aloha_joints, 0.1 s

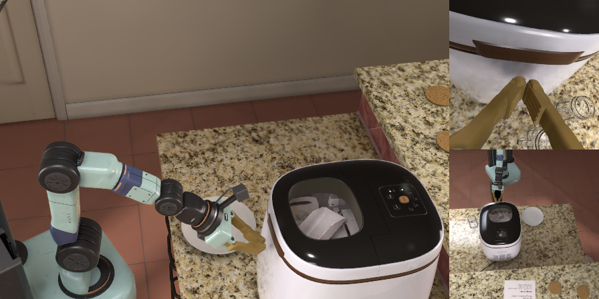R joints 33 -8 131 -1 8 1, 356 -196 1230, 64 -42 -64, -55 -83 0, 0. Torso joints 876. Camera -180 -821 2282, 42 59 -69, 82 -57 1
[0.584, -0.144, 2.282, -0.010, 0.133, 0.009, 0.00, 0.876]

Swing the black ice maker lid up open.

[0.580, -0.092, 2.213, 0.023, 0.155, -0.024, 0.00, 0.876]
